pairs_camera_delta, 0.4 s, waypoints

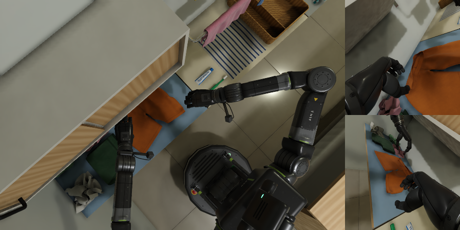R 108 -45 1068, -18 13 98, -98 3 -19, 42, tips 15 18 125, 21 75 125, 4 76 125, -12 76 122, -28 78 109. L -202 50 1057, -13 -22 97, 4 97 23, 42, tips 15 -18 124, 21 -75 125, 4 -75 125, -13 -76 121, -28 -77 110. Base. Camera 1179, 0 -12 -99

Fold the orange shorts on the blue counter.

R: position x=+0 y=+1 z=+0 grip=-1 thumb thumb_x=+0 thumb_y=+0 thumb_z=+0 index index_x=+0 index_y=+1 index_z=+0 ring ring_x=+0 ring_y=+0 ring_z=+0 little little_x=+0 little_y=+0 little_z=+0 | L: position x=+19 y=+21 z=-3 rotation rx=+0.0 ry=+0.1 rz=+0.0 grip=+1 thumb thumb_x=+0 thumb_y=+0 thumb_z=+0 index index_x=+0 index_y=+0 index_z=+0 middle middle_x=+0 middle_y=+1 middle_z=+0 ring ring_x=+0 ring_y=+0 ring_z=+0 little little_x=+0 little_y=+0 little_z=+0 | base forward=+27 left=-2 turn_left=+0.0
